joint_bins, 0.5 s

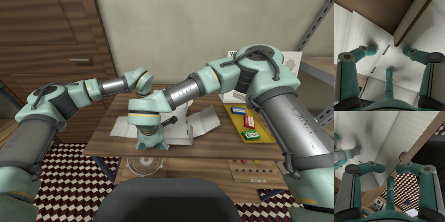R joints 106 2 -103 116 -124 94 87, 393 56 44, 28 0 -96, -96 1 -28, 27, tips 0 -20 133, 18 14 133, -17 14 133. L joints 89 24 -89 86 -127 109 -3, 542 100 14, 1 -1 -100, 87 -50 1, 65, tips 0 41 143, 36 -20 143, -35 -20 143. Torso joints 251. Base. Head 1 42. Camera 102 0 474, 75 1 -66, 1 -100 0

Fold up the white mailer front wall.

133 130 129 121 130 128 120 39 128 128 128 128 126 128 128 126 128 128 128 128 128 128 128 128 154 128 128 128 128 128 128 127 127 128 128 128 128 128 128 128
